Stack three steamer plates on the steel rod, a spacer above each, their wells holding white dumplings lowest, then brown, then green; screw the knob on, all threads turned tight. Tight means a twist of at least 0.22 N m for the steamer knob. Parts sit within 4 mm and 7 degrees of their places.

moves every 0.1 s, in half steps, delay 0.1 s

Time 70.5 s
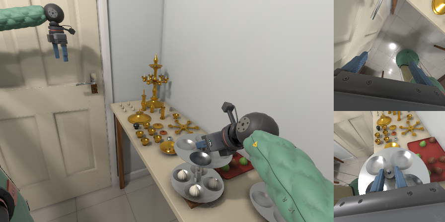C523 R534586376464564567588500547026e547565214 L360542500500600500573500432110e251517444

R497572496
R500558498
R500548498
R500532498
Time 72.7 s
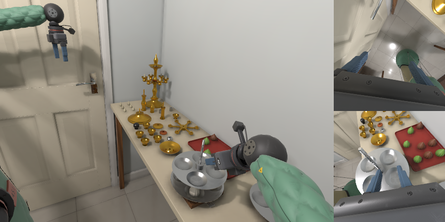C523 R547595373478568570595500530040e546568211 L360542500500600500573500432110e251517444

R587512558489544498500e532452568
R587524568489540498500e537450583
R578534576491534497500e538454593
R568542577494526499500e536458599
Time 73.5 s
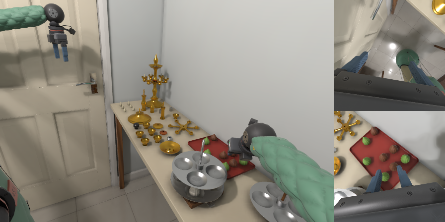C523 R578609403507577564599500488040e558553244 L360542500500600500573500432110e251517443

R509514519
R501504504
hold
R500498498
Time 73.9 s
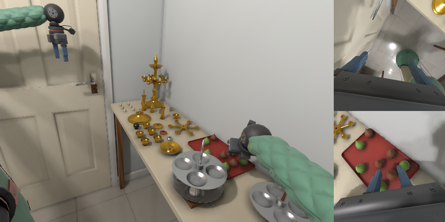C523 R580613407509577564599500487040e559553248 L360542500500600500573500432110e251518443

R500500498
R500512498
R500524498
R500534498e506508513
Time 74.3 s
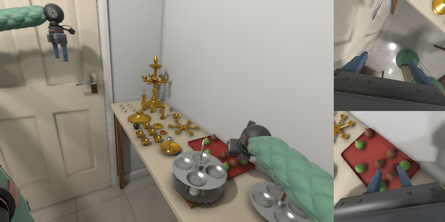C523 R580615407509577564599500487040e559554248 L360542500500600500573500432110e251518443

R498536498e505504517
R498532498
R500522498
R500508498
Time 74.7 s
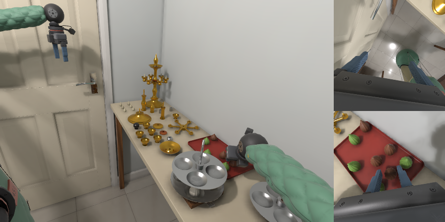C523 R580622407509577564599500487040e560556249 L360542500500600500573500432110e251518443

hold
hold
hold
R500498498500500500490
hold
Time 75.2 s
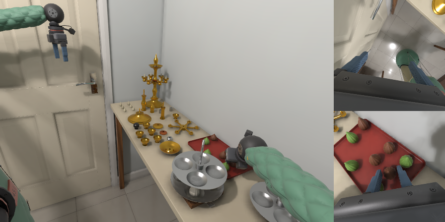C523 R580623407509577564599500487040e560556249 L360542500500600500573500432110e251518443

hold
hold
hold
hold
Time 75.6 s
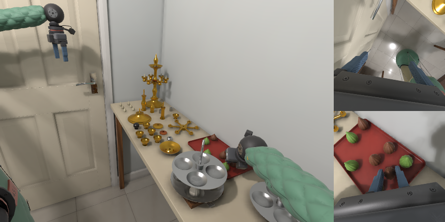C523 R580623407509577564599500487031e560556249 L360542500500600500573500432110e251518443

R500478498
R497458496
R492438491
R487430486e494482489
R482436479e493484485
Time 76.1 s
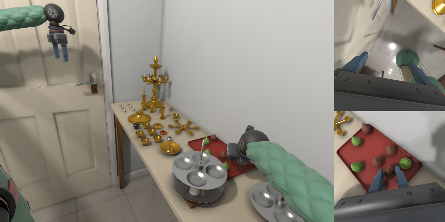C523 R579614406509577564599500487031e559553246 L360542500500600500573500432110e251518443

R479454475500498502500e493490483
R477464472
R472468466500496500500
R459460452500490500500
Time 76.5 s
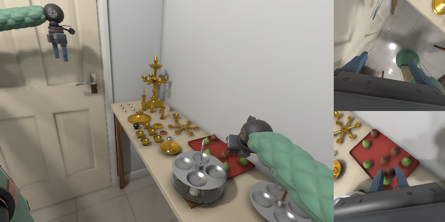C523 R574604401508577564599500488031e556552239 L360542500500600500573500432110e251517443

R443456439500484500500
R434458426500474500500e478522435
R429470421500464500500e476528433
R430486423500458500500e478534441
